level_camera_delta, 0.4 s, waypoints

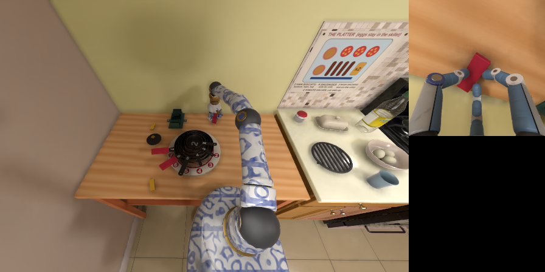R 64 679 710, 1 99 13, -99 -2 17, 27, tips 0 -25 146, 17 10 144, -17 10 144. Base. Head 0 52. Camera 707, 0 78 62, 100 0 0

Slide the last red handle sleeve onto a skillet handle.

R500415498500500500476t500516493i488493494m512493494 B500500500
